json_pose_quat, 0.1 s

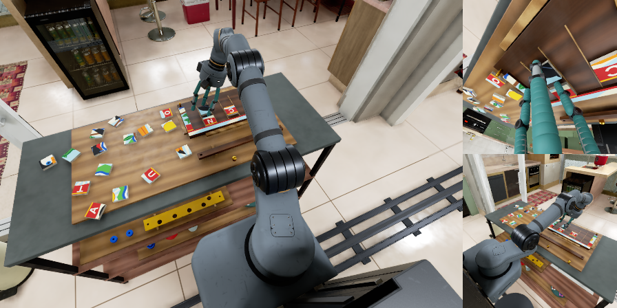R 708 -19 50, 1 39 -92, 1 -92 -39, 66. Base. Camera 6 141 720, 52 -22 -82, -39 -92 0
{"arm": {"position": [0.708, -0.019, 0.050], "rotation": [0.197, -0.980, -0.005, -0.004], "gripper": 0.066}, "base": [0.000, 0.000, 0.000]}

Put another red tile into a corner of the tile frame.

{"arm": {"position": [0.708, -0.019, 0.068]}}
